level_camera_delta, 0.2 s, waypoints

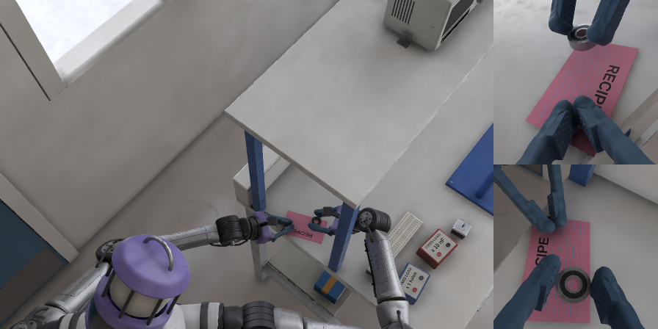R 122 1498 621, -66 68 32, 44 1 90, 30. L 38 1530 619, 81 52 26, 31 0 -95, 0. Camera 1549, -5 88 48, 100 6 0

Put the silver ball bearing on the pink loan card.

R477516498500489500490 L500500500500500500501
